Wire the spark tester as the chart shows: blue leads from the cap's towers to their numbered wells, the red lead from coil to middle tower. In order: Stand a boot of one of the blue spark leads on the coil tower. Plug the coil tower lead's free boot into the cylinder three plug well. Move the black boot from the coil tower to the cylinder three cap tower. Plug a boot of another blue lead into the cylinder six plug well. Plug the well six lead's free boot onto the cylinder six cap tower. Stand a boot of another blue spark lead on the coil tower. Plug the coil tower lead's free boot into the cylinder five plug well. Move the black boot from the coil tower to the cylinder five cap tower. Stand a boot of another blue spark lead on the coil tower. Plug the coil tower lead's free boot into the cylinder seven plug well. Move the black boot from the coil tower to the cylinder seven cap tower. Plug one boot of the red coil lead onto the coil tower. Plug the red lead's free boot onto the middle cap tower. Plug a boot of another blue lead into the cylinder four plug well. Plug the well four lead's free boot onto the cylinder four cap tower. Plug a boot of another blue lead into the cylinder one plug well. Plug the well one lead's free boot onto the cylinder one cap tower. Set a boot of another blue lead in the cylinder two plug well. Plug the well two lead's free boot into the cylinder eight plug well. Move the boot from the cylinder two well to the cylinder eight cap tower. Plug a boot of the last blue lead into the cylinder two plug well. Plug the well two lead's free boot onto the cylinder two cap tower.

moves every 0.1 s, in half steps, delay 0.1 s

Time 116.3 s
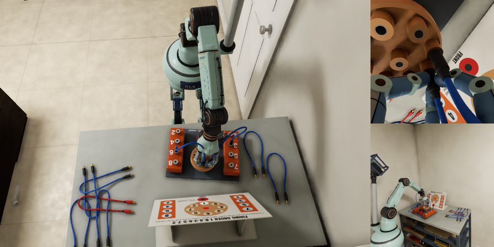C561 R518776355487592462504462407008t500488642i509507642m490506642e516672450

hold
R497518495
R496508497t500528480i466479467m535479465
R498506498t500521487i473483478m528483477
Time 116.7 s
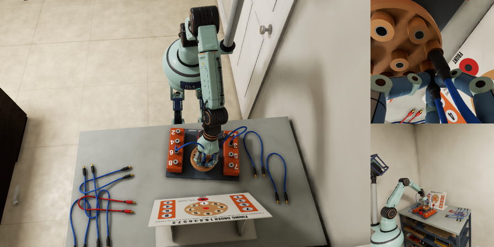C561 R519776356487592462504463407007t500489642i509507642m490506643e516672450

R498506498t500505498i492494496m510494495
R498496502t500493504i507503504m494503503
R497484506t500491504i509505505m492505504
R496470514t500491503i509505504m491505503
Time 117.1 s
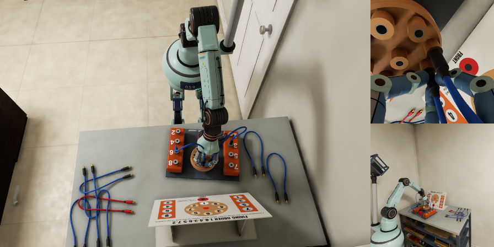C561 R518775356487592463504463407012t500486644i511507644m488506644e516671451

R495460521t500496501i507504502m495503502
R486464524i503501500m499501500
R474476526t500501500i501500500
R463486528
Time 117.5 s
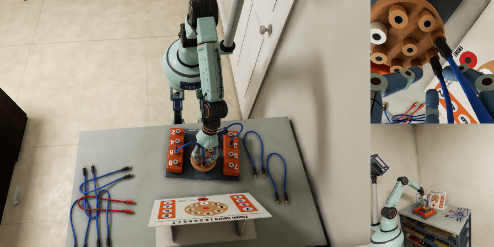C561 R517768360487592463504463407029t500478647i520512647m481511647e514666457

R458492536i499499500
R469498554i498498500
R481500566i498498499
R495498546i498498499
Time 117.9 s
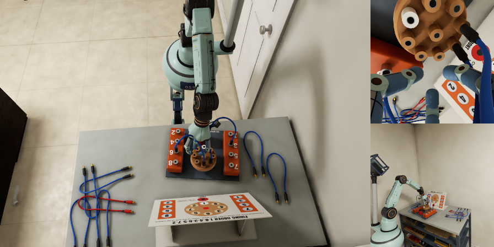C561 R509766368487592463504463407028t500479647i520512647m482511647e511662464

hold
R500502498i499500500
hold
hold
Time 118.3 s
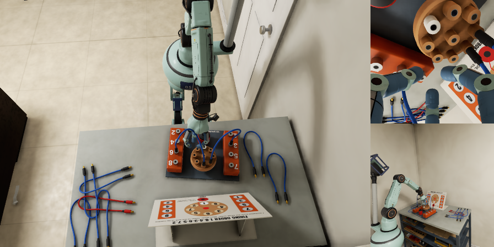C561 R508766374487592463504463407027t500479647i518510647m482511647e511659468

hold
R501500508
R501498545
R502496585
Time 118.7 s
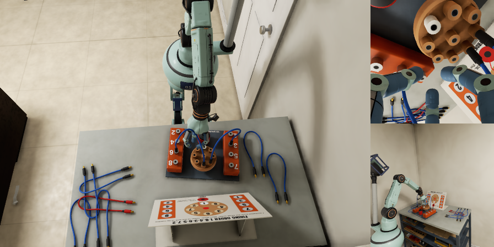C561 R508766374487592463504463407026t500479647i518510647m482511647e511659468

R505492610
R503490618
R503490618
R504492616
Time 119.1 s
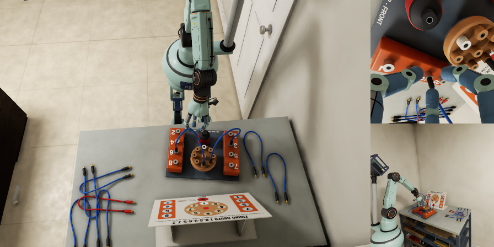C561 R509765396487592462504462407026t500479647i518510647m482511647e510652486

R502492600
R501494581
R501496545
hold
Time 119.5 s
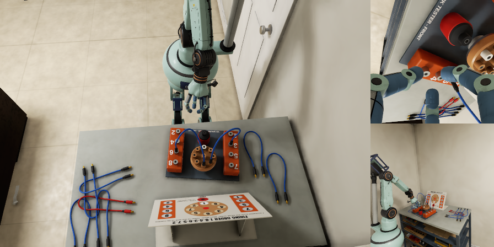C561 R509763416487592462504462407026t500479647i518510647m482511647e508649506

hold
R500502498
hold
B500496507
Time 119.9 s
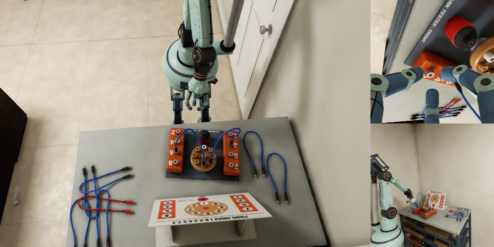C561 R509763419487592463504463407026t500479647i518510647m482511647e507648507

B501489518
B502482530
B503476540
B504472549
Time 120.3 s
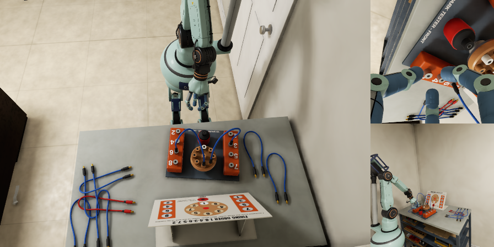C561 R510763419488592462509463407026t500479647i518510647m482511647e503649507

B505469554
B505468556
B505468556
B505470552
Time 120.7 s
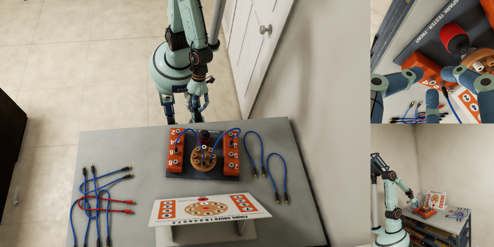C561 R510763417495592461524463410026t500479647i518510647m482511647e490649502

B504473546
B503479536
B502486526
B501493513
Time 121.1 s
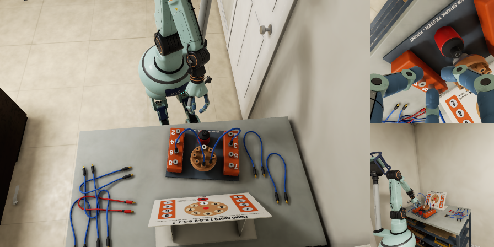C561 R511763415500592461535463414026t500479647i518510647m482511647e479649497

hold
hold
hold
hold
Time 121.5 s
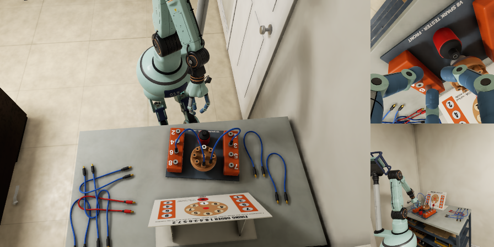C561 R512763414501592461538463415026t500479647i518510647m482511647e477649496

R496500500501502498500
R479500504508516495500
R459498511516532493500
R439498513524546491500
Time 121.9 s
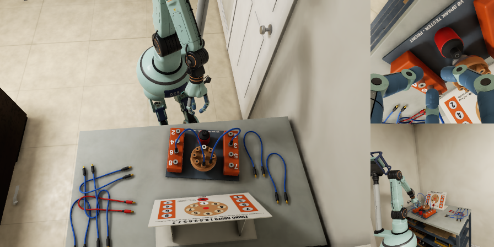C561 R510763415501593463533465412026t500479647i518510647m482511647e477648496

R429498514530554492500
R425498516532558493500
R425498516530562492500
R424498518525564494500
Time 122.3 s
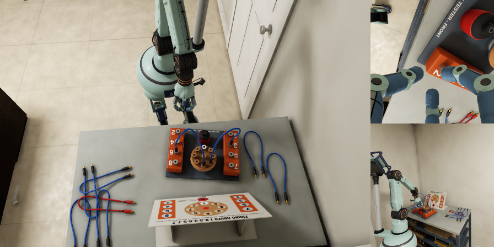C561 R495762419497599484495483402026t500479647i518510647m482511647e480649496

R423498517520562493500
R425500509515562495500
R430504496509562496500
R437508472504562498500
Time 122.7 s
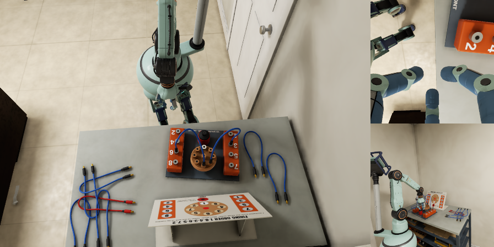C561 R478762422500600500449500414026t500479647i518510647m482511647e482649492

R445512451497562498500
R450516436489562498500
R454518429484562500500
R456518425482562499500
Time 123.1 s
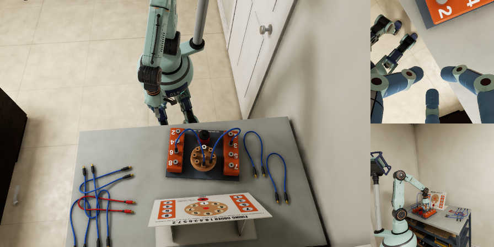C561 R466764413503600498415502447026t500479647i518510647m482511647e481650482

R454516424482560499500
R454516424489560498500
R455518422496560495500
R456518421501560494500
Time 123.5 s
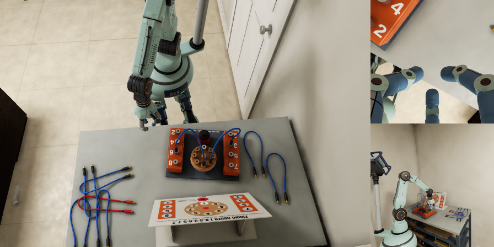C561 R456768396501599487400500491026t500479647i518510647m482511647e477653469

R456518421504560493500
R455518422506560494500
R455518422506562497500
R456518421506562497500
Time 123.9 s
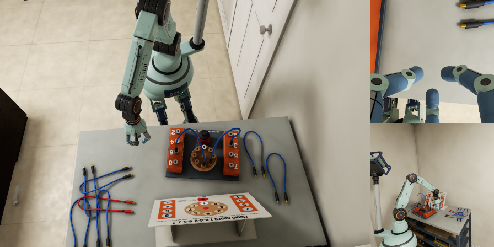C561 R446772379501600490407504537026t500479647i518510647m482511647e470661452

R455518422506562497500
R455516422506562497500
R456516425507560500500
R461516435506552501500
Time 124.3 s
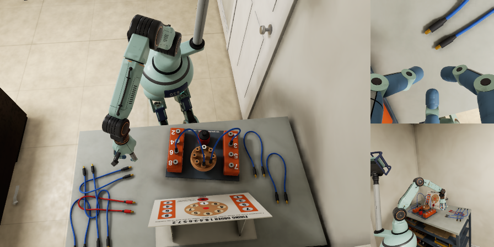C561 R438775364501600496430503571026t500479647i518510647m482511647e463674436

R470512448504540500500
R484506472500522500500
hold
R500498500
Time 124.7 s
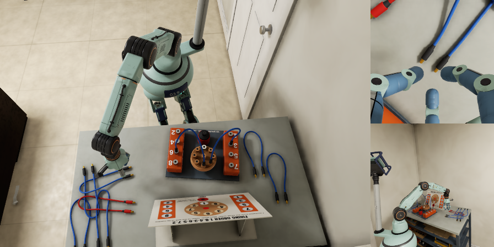C561 R430778351500600501459499591026t500479647i518510647m482511647e458686427

hold
E498500
E481500
E453500
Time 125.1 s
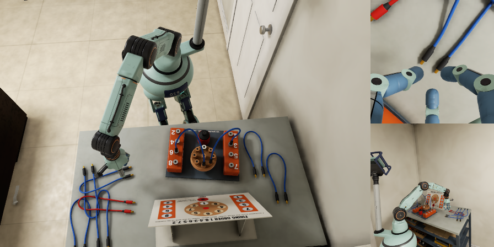C561 R430778351500600500460500591026t500479647i518510647m482511647e458685427

E425500
E413500
E423500
E450500
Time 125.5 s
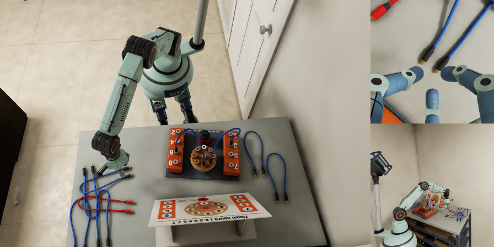C561 R430778351500600500460500591026t500479647i518510647m482511647e458685427

hold
hold
hold
hold
